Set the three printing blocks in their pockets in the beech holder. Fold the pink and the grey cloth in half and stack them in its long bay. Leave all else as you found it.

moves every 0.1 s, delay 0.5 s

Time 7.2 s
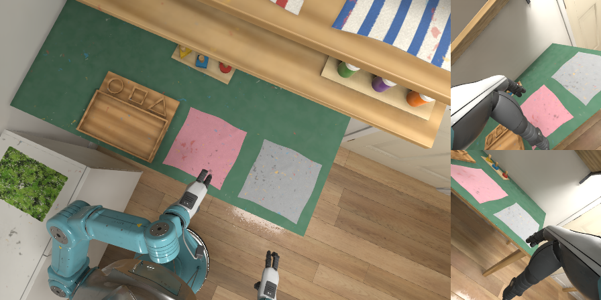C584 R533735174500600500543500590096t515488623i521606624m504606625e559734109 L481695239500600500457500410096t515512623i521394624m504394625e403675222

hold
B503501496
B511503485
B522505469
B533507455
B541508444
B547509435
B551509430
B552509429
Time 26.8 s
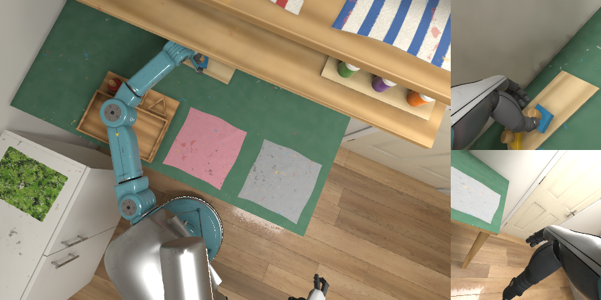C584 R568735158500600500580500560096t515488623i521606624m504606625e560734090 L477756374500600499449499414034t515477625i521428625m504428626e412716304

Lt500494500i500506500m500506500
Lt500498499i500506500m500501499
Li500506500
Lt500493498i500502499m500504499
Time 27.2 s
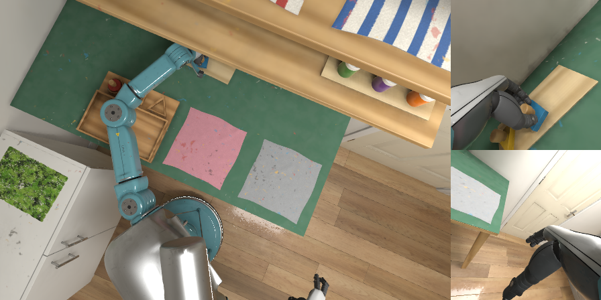C584 R568735158500600500580500560096t515488623i521606624m504606625e560734090 L477761373500600500449500414021t515471625i521435626m504436626e411718304

Lt501488497i500503498m500505499
Lt501486497i499504498m500506499
Lt501489497m500505498
L500499501
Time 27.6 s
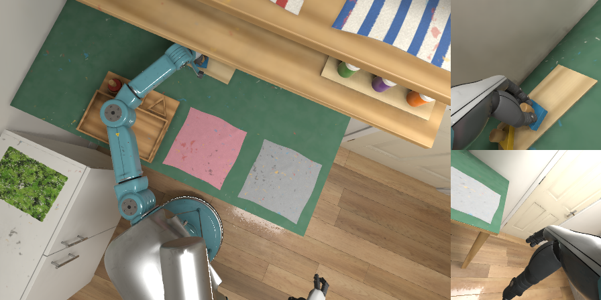C584 R568735158500600500580500560096t515488623i521606624m504606625e560734090 L477761373500600499449499414015t515469625i521440626m504438626e411718304

L500491501
L499481499
L492469495
L483462491500501500500t499491497
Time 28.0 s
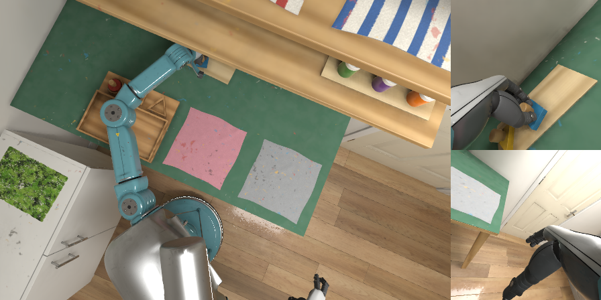C584 R568735158500600500580500560096t515488623i521606624m504606625e560734090 L477761373500600500449500414013t516467625i521440625m504439626e411718304

L475465486500502500500
L468473482500503500500t499490497i500506498
L462484478500504500500t499488497
L457493475500505500500t500487497i500506498m500506498
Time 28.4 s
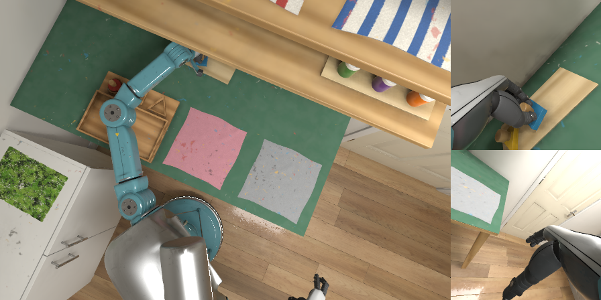C584 R568735158500600500580500560096t515488623i521606624m504606625e560734090 L476754373500600500449500414013t516467625i521440625m504439626e410716304

L454498474499505500500
L454499474499505500500
L454499474499506500500m501506498e466520478
Re501501502 L454499473499506501500e471523478
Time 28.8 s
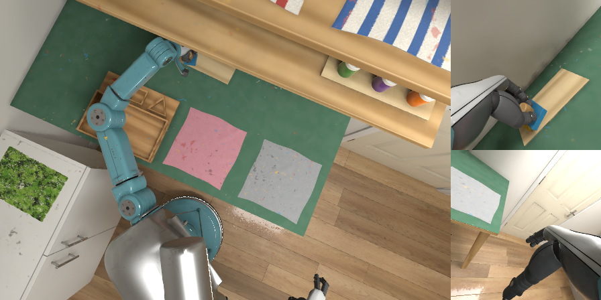C584 R568735158500600500580500560096t515488623i521606624m504606625e560734090 L463742365500600500446500416013t515467625i521441625m504439626e398717300

L454499474499505501500
L455499474499505500500
L456502475499505500500
L461505478499505500500e484520478
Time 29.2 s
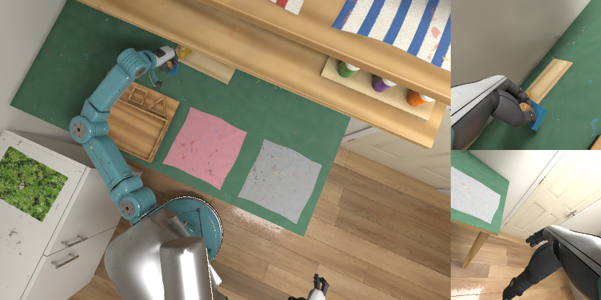C584 R568735158500600500580500560096t515488623i521606624m504606625e560734090 L444741354501600501440501420012t515467625i521441625m503439626e381725291

L470513482499504501500
L478521487
L483526491
L486525492499501500500
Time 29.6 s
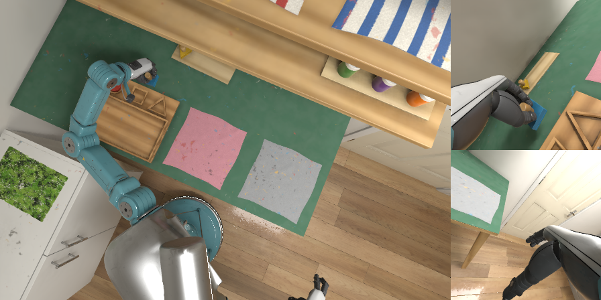C584 R568735158500600500580500560096t515488623i521606624m504606625e560734090 L424741343500600501434501425012t515467625i521441625m504439626e371734280

L492516495
hold
L500501500
hold
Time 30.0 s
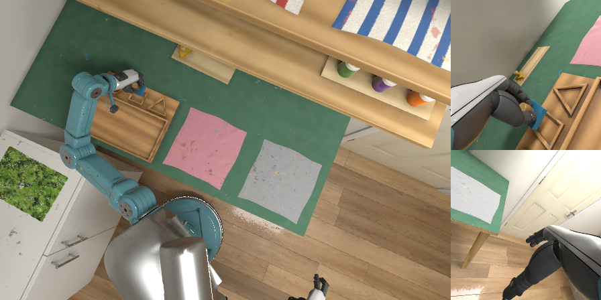C584 R568735158500600500580500560096t515488623i521606624m504606625e560734090 L414749337500600500431500427012t515467625i521441625m504439626e366741271

L500501500
L499505499500502500500
L498510499500503500500e500506497
L498511499e500507496
L500509500500501500500e500503498
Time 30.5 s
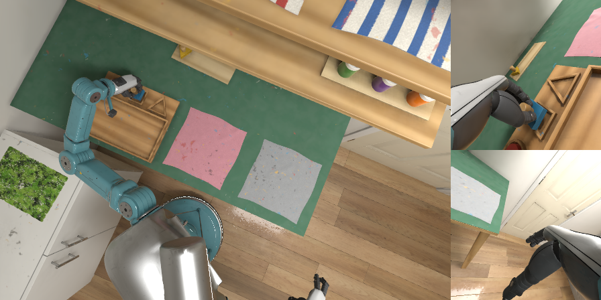C584 R568735158500600500580500560096t515488623i521606624m504606625e560734090 L412753336500600500431499428012t515467625i521441625m504439626e364743268

L500508500e499502497
L500508500t499488497i499506498e500503498
hold
hold
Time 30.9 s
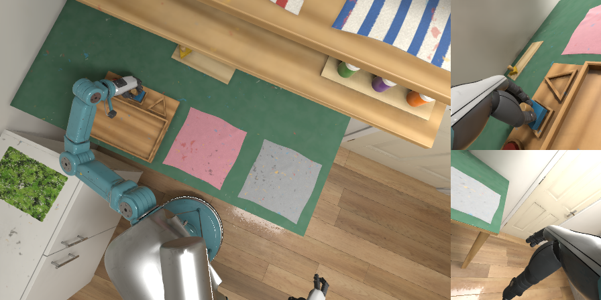C584 R568735158500600500580500560096t515488623i521606624m504606625e560734090 L411756335500600499429499430012t515467625i521441625m504439626e364745267

hold
Lt499491497i500505498m500505498
L500501500t500497499i500502499m500502499
L500500500t500501500i500499500m500499500
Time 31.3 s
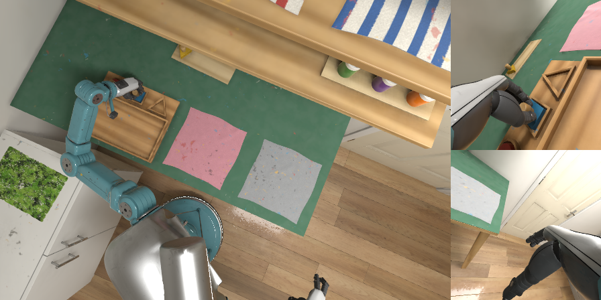C584 R568735158500600500580500560096t515488623i521606624m504606625e560734090 L411759335500600500428499430012t515467625i521441625m504439626e364746266

Lt500501500i500498500m500498500
L500498500t500502500i500498500m500498500
L500496500t500502500i500498500m500497500
L500492500t500506500i500495500m500494500
L500487500t500510499i500490500m501490499
L500480500t500513499i500485500m500487499
L502476502t500511500
L512474513500496501500m500495500
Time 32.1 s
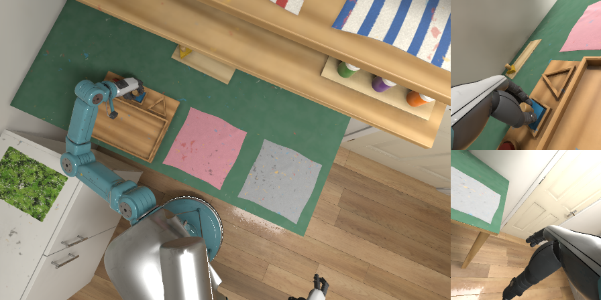C584 R568735158500600500580500560096t515488623i521606624m504606625e560734090 L411758335500600499429499430017t515469625i521438625m504437626e364746266

L523476524500492500500t500503500e516479530
L530484532500489500500e519480530
L532493535501488500500e520479528
L533498535501488500500e520480524
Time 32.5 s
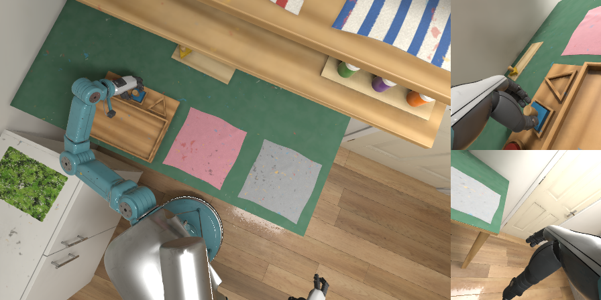C584 R568735158500600500580500560096t515488623i521606624m504606625e560734090 L411752335500600500428499430041t515480624i521425625m504424625e365742269

L534502535501488500500
L535502537501488500500
L535502537501488500500
L535502536501488500500
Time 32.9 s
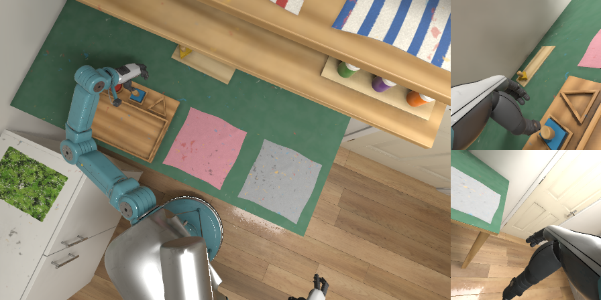C584 R568735159500600500580500560096t515488623i521606624m504606625e560734090 L421744346499600499437499422048t515485625i521421625m504422625e372733282

L534502536501488500500
L533504536501488500500
L531507534502488500500
L528514530502489500500
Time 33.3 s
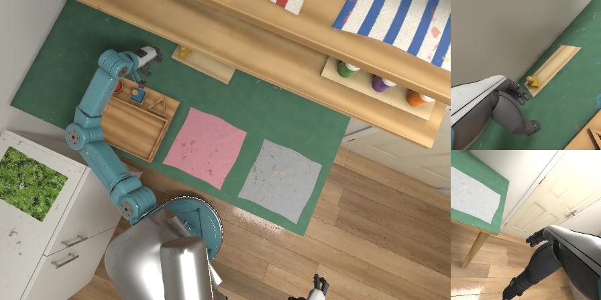C584 R568735158500600500580500560096t515488623i521606624m504606625e560734090 L436744361499600499452499412048t515485624i521421625m504422625e384724292

L523518525501491500500e533493509
L514514515
hold
L499501501
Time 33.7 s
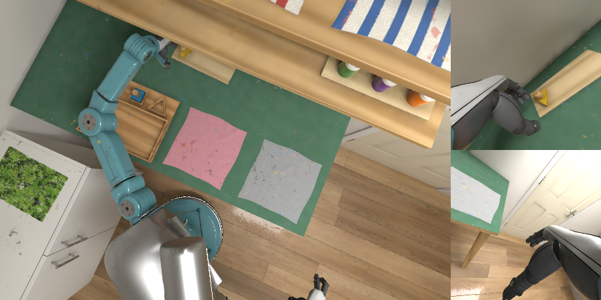C584 R568735158500600500580500560096t515488623i521606624m504606625e560734090 L450745377500600498468498405048t515485624i521421625m504422625e401717301

hold
hold
L500509500t500496500i500503500m500502500
L499517500t500494500i500505500m500505500
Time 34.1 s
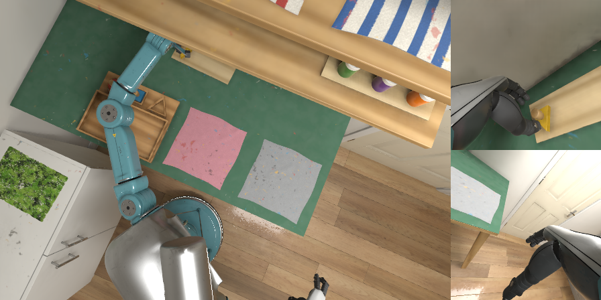C584 R568735159500600500580500560096t515488623i521606624m504606625e560734090 L458750385500600499478499403048t515485624i521421625m504422625e411715304

L498521500i500505500
L499520500t500495500i500505500m500505500
L499517500t500496500i500505500m500505500
L500513500t500496500i500505500m500505500
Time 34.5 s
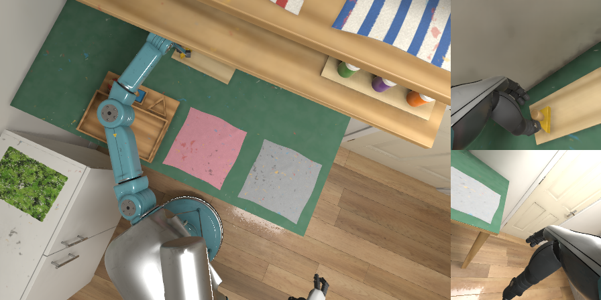C584 R568735158500600500580500560096t515488623i521606624m504606625e560734090 L458750385500600500478500403048t515485624i521421625m504422625e410715304

L500507500t500495500i500505500m500505500
Lt500495500i500505500m500505500
L500500500t500495500i500505500m500505500
Lt500495500i500505500m500505500
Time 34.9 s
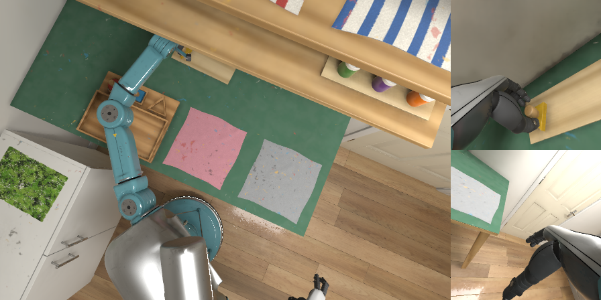C584 R568735158500600500580500560096t515488623i521606624m504606625e560734090 L457759385500600500478499402036t515479625i521428625m504428625e409718304

Lt500495500i500505500m500505500
Lt500495500i500505500m500505500
Lt500499500i500506500m500505500
Lt500496498i500502499m500500499
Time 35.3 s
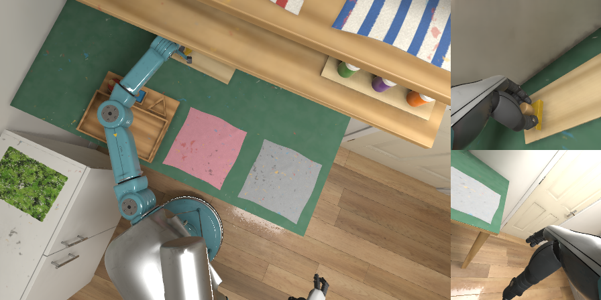C584 R568735158500600500580500560096t515488623i521606624m504606625e560734090 L457762385500600500478499403024t515473625i521434625m504434625e408719304

Lt500491497i499504498m500501499
L500499499t501487496i499505497m500501498
L500491499m500503499
L499480498t501491498
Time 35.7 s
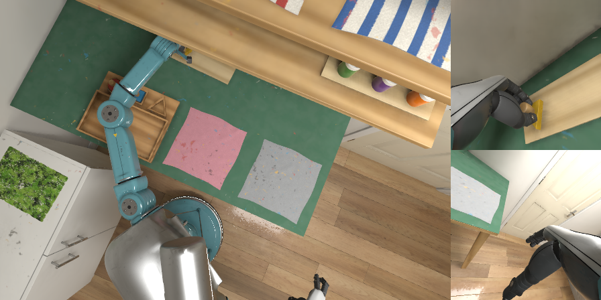C584 R568735158500600500580500560096t515488623i521606624m504606625e560734090 L457761385500600500478500403016t515470625i521439626m504439626e408719304

L496467491500502500500t501494499i500504499
L492460482500505500500
L489464474500509500500t501493498m500502499
L489475471500513500500t501492498i500505499
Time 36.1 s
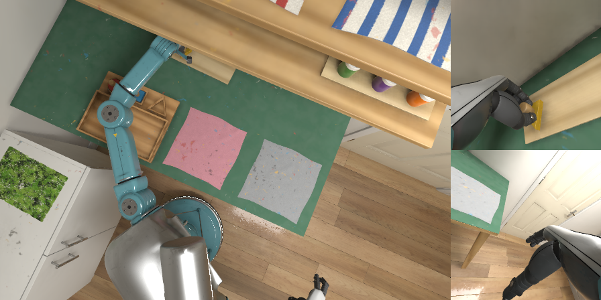C584 R568735158500600500580500560096t515488623i521606624m504606625e560734090 L457761385500600499478499403014t515468624i521440625m504439625e408718303

L488487469500516500500t501491497i500506498m500503499
L487495467499519500500t501490497i499507498
L486499465499520500500
L486500465499520500500
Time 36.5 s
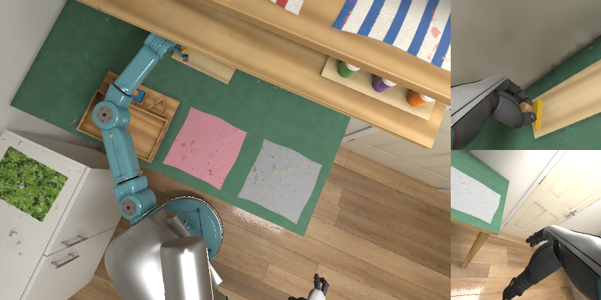C584 R568735158500600500580500560096t515488623i521606624m504606625e560734090 L455747380500600500473500404014t515468624i521439625m504439625e402716301

L487499466499519500500
L487498466499519500500
L487499466499520500500
Re500501500 L486499466499520500500e484515487
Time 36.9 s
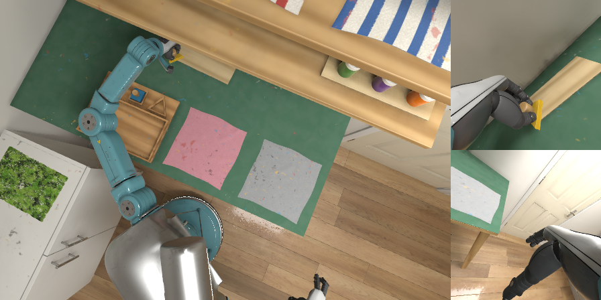C584 R568735158500600500580500560096t515488623i521606624m504606625e560734090 L450742366500600500451500413013t515468624i521440625m504439625e389721296

L487499465499520500500
L488500466499520500500
L487503467499520500500
L488505469499518500500
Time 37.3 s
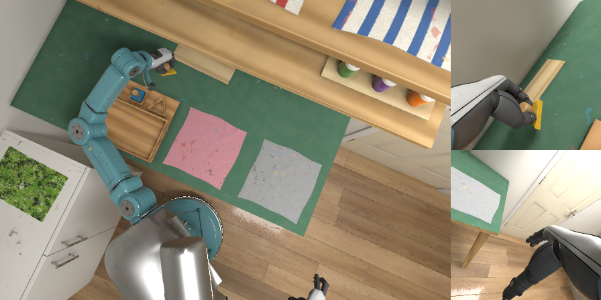C584 R568735158500600500580500560096t515488623i521606624m504606625e560734090 L444741352500600501429500430013t515468624i521440625m504439625e380726289

L490512473499513500500
L492520478499508500500
L493525481499505500500e489516483
L494526484499504500500t499494498i500504498m501502499e491517484
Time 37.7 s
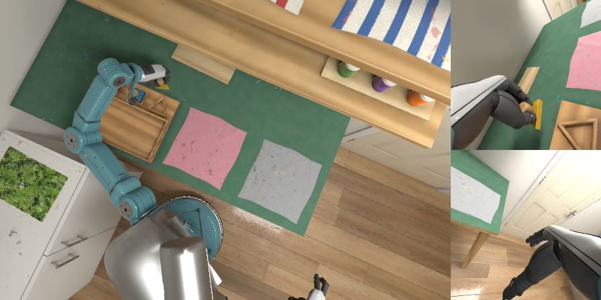C584 R568735158500600500580500560096t515488623i521606624m504606625e560734090 L439741337500600501412500453013t515468624i521440625m504439625e374732284

L496517491
Li500504499
hold
hold
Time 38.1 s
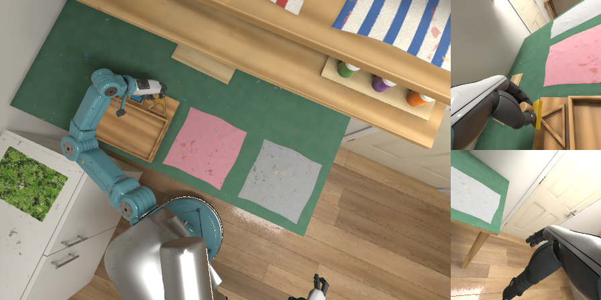C584 R568735158500600500580500560096t515488623i521606624m504606625e560734090 L435747327500600501405500469013t515468624i521440625m504439625e369738277

L499504499499500499500
L497508499498500498500
L497509499
L498508500499500499500
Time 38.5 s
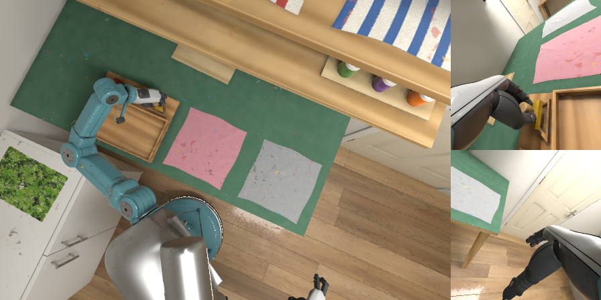C584 R568735158500600500580500560096t515488623i521606624m504606625e560734091 L433753323500600500404500471014t515468624i521440625m504439625e368740274

L499507500t501493499
L500506500
L500507500
L500507500t501492498i500505498m500503499
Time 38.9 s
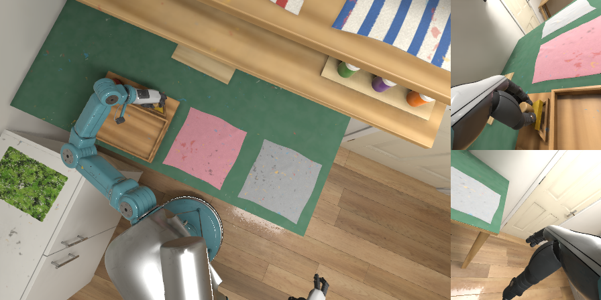C584 R568735158500600500580500560096t515488623i521606624m504606625e560734091 L433755323502600498404501471014t514468624i521440625m504439625e367742273

L500504500
Lt501491497i499506498
Li499507498m500504499
hold
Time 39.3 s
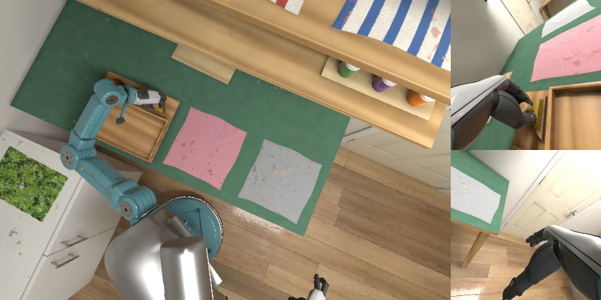C584 R568735158500600500580500560096t515488623i521606624m504606625e560734091 L432758323503600498404502471014t515468624i521440625m504439625e366742271

R500500502t500502501i500498501m500497500e499497498 Lt501493498i500505498m500503499
R499501508t500508501i500492501m500492500e502494502 L500500499t500498500i500502500m500501500
R498502515t500511501i500489501m500488500e506492508 Lt500501500i500499500m500499500
R498503520t500512500i500488500m500488500e510494513 L500500500t500501500i500498500m500498500
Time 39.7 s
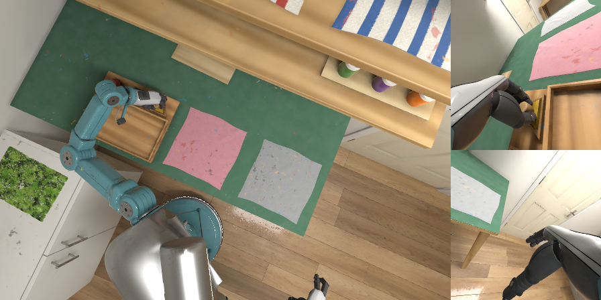C584 R568735158500600500580500560096t515488623i521606624m504606625e560734091 L432759323502600498404502471013t515468624i521439625m504439625e366742271

R499503520501501499500t500512500i500489500m500488500e511496517 L500499500t500502500i500498500m500497500
R498503520t500512500i500489500m500488500e510495515 L500498500t500503500i500497500m500497500
R498503520t500513500i500488500m500488500e510496516 L500496500t500506500i500494500m500494500
R498502519t500504500i500499500m500499500e509495516 L500491500t500511500i500489500m500489500
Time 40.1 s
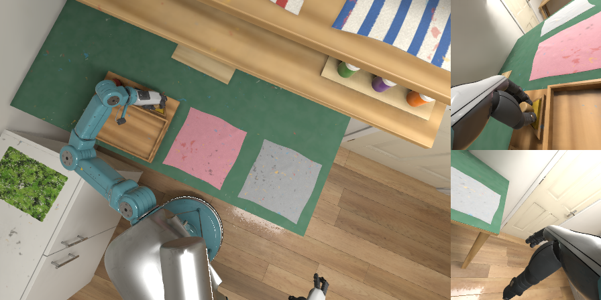C584 R567735161500600500580500560092t515494624i521599626m504601625e562732092 L432759323502600498404502471014t515468624i521439625m504439625e366742271

R499503519t500509500i500496500m500499500e508494515 L500486500t500512500i500488500m500488500
R499503520t500502500i500497500m500496500e507492515 L500481500
R498503520501500499500t500502500i500497500m500497500e507494515 L503477499
R498503519501501499500t501509499i500492499m500494499e506493515 L519479489i500498500
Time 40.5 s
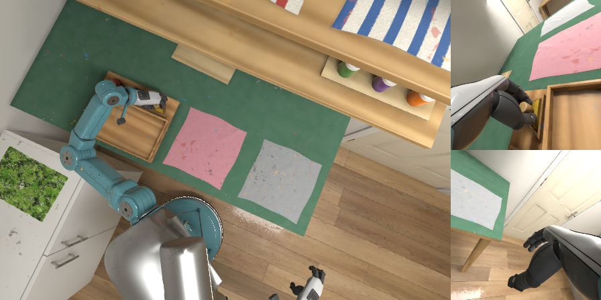C584 R567736169501600500581499559061t515509624i521584626m504585625e566730099 L432759323502600498404502471020t515471624i521436625m504436625e366742271

R499504519t500501500i500498500m500499500e506493515 L537483477
R499503520t500498500i500501500m500499500e505490516 L546487471500499500500
R498503519i500503500e505492513 L548491470500498499500
R498502519501500499500e504491513 L548495470500497499500
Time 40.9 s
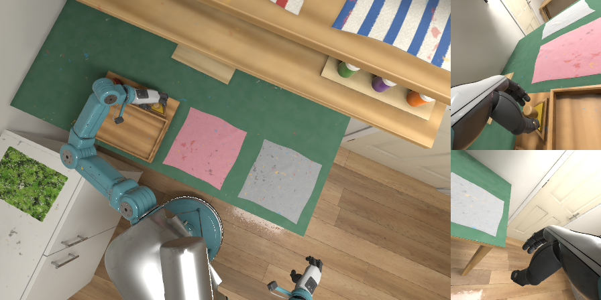C584 R566738178501600500581499559049t515516624i521579626m504580625e569728106 L432752323503600498404502471045t515483624i522423625m504423625e367740274

R498503520e504491514 L548498470500496499500
R499503520e503489514 L548500470501495499500
R498503519e502488514 L548501470501495499500
R498503519501501500500e502489514 L548500470500495499500
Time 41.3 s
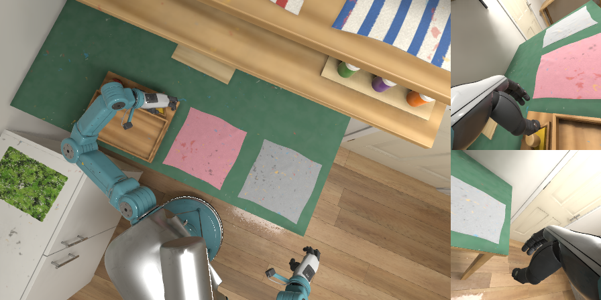C584 R565739186502600501581498558045t515517624i521577625m504578625e572724113 L448745313502600498405501470046t515484624i522422625m504423625e372735281

R499503520e502490515 L548500470500495499500
R499503519e502494517 L548500470500495499500
R498503519501500499500e502498519 L548500469501495499500
R498503519 L548500470501495499500
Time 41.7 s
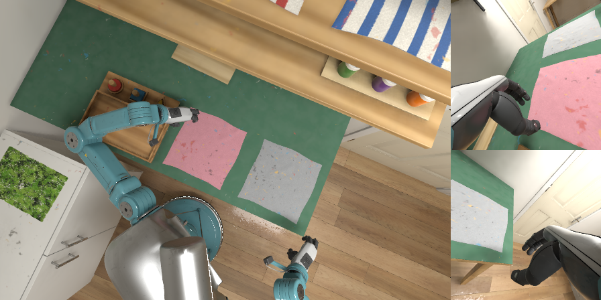C584 R564740194502600501581498558047t515516624i521578625m504578625e573719119 L468744301502600499407502464047t515484624i522422625m504423625e381726290

R498503519 L548500470500495499500
R499504520 L548500470500495499500e564472503
R499504520 L549499469501495498500e564472496
R498503519501501499500 L548499469501495498500e563476490
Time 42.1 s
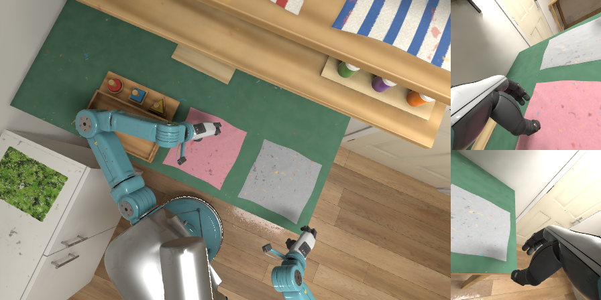C584 R564742203502600502582497557047t515516624i521578625m504578625e574717126 L489744288503600500409502458047t515484624i522422625m504423625e401713301

R498503519 L548500470500496499500
R498503520 L548500470500496499500
R498503518 L545500472501496499500
R499501511 L528500482501497499500
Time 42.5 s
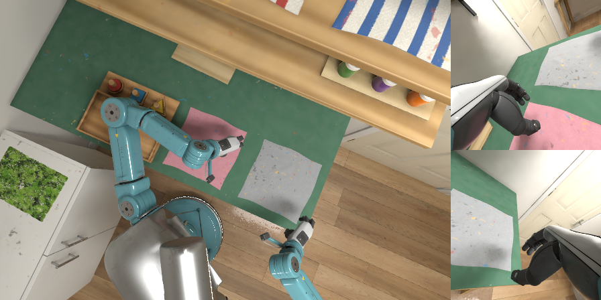C584 R563743211503600502582496557047t515516624i521578625m504578625e574717135 L510744275503600501413503451047t515484624i522422625m504423625e429701302

L510500493
hold
hold
B500500501
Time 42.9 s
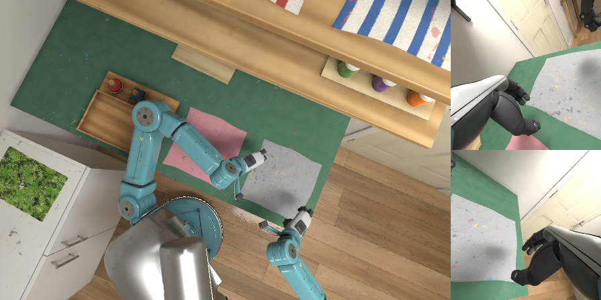C584 R562744219504600502583495556047t515516624i521578625m504578625e574717143 L530744262504600502416504445047t515484624i522422625m504423625e455695295

B499501507
B496502520
R499500501 B493504535
B491505548
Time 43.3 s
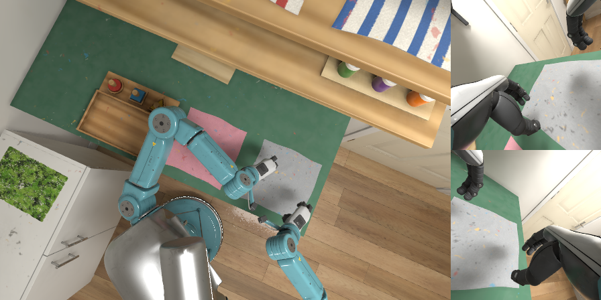C584 R562744221504600503582495556047t515516624i521578625m504578625e574717144 L535744259504600503417505444047t515484624i522422625m504423625e458695293

B489507558
B487507566
B486508571
B486508572
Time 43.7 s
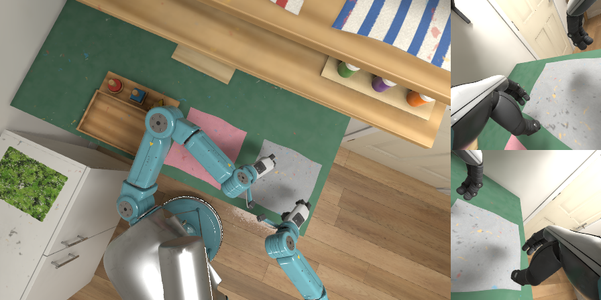C584 R559744226504600503580495560047t515516624i521578625m504578625e573717151 L530744263504600503420505441047t515484624i522422625m504423625e448695294

B486507570
B487506566
B489506559
B491506548
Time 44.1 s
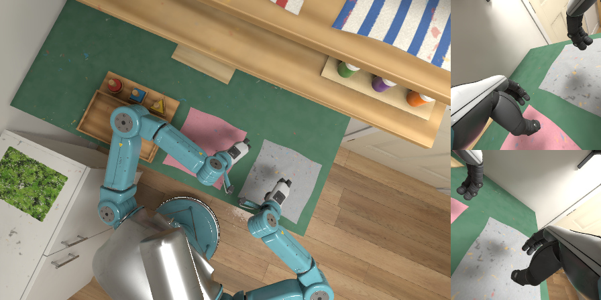C584 R539744246503600503568495573047t515516624i521578625m504578625e567717177 L504744277504600504432505427047t515484624i522422625m504423625e416695292

B493504536
B496502522
B499501509
hold
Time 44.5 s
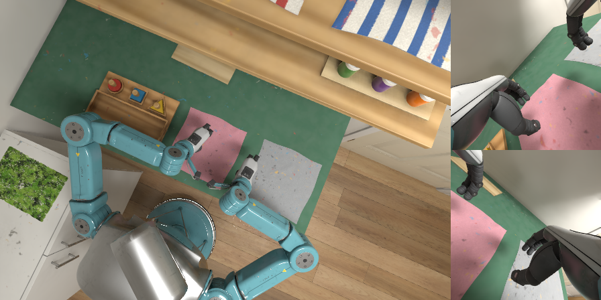C584 R513744264503600504551495586047t515516624i521578625m504578625e555717201 L473744287503600505449505414047t515484624i522422625m504423625e385695284

hold
hold
hold
hold
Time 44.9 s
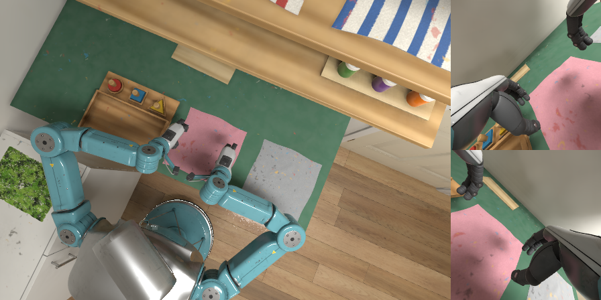C584 R500744270502600504543495590047t515516624i521578625m504578625e549717210 L457744290502600505457505410047t515484624i522422625m504423625e373695280

R501518499 L501518500
R501534498 L501535499
R501540498 L502541499
R501537498 L501536499
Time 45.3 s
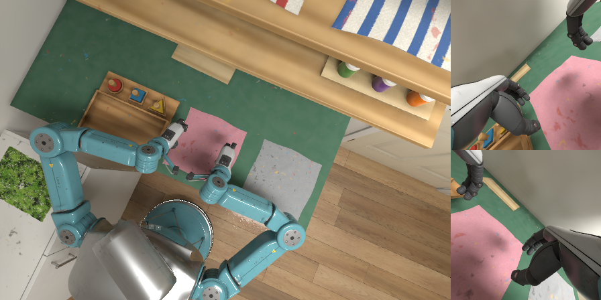C584 R500744271502600504543495590047t515516624i521578625m504578625e550717210 L458744290502600505457505410047t515484624i522422625m504423625e374695280

R501530498 L500529499e503512504
R500522500 L500522500
R500515500 L501515500
R500510500 L500510500
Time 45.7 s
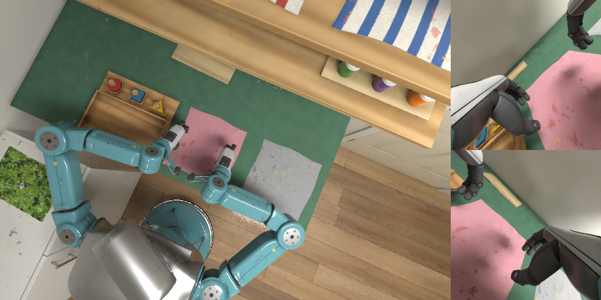C584 R500756270502600504543495590047t515516624i521578625m504578625e551723209 L458756290502600505457505410047t515484624i522422625m504423625e375701282

R500505500 L500505500
hold
hold
R500501500 L500501501
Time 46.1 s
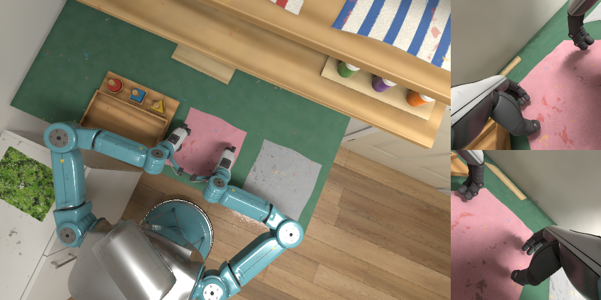C584 R501766270502600504543495590047t515516624i521578625m504578625e551729207 L458766290502600505457505410047t515484624i522422625m504423625e376705283

R500502500
L499501500
hold
L500501500
hold
R501501501 L501501501
R503502505 L502501505
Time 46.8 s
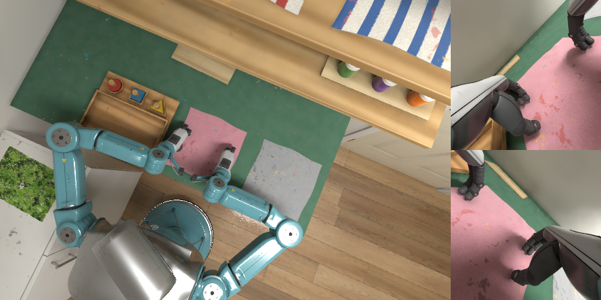C584 R500767270502600504543495590047t515516624i521578625m504578625e552730207 L458767290502600505457505410046t515484624i522422625m504423625e377706284

R505502509e500497501 L504501509
R506502513 L506502513
R507502514t500505500 L507502514
R507502513499501501500t500507500 L506502513498500501500
R505503510497501502500t500508500 L505503510497500501500t501495500
R503502506498500501500t500508500 L503502506498500501500t501495500
